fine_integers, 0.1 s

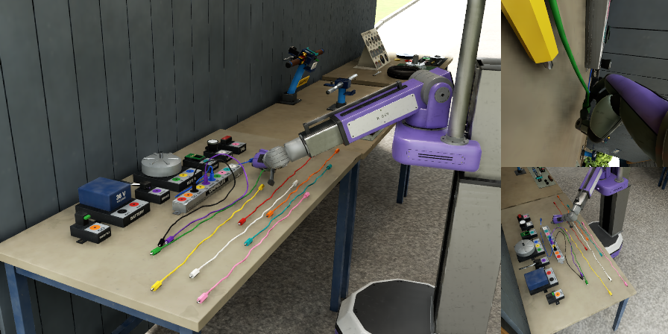R 618 72 19, -13 -80 -59, 98 -21 7, 0, tips 17 36 103, 19 60 105, 7 32 73, -8 28 67, -17 30 58. Base. Camera 110 1986 805, 27 -89 -37, -96 -29 1
61788,7209,1878,18539,14514,-8778,0,1670,3572,10344,1851,6040,10452,666,3154,7348,-787,2781,6733,-1656,2999,5836,0,0,0

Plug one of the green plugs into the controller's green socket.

61788,7226,2424,18532,14503,-8782,0,1766,3773,10238,1952,5713,10249,666,3262,7356,-804,2769,6625,-1652,3091,5978,-5,2,-1
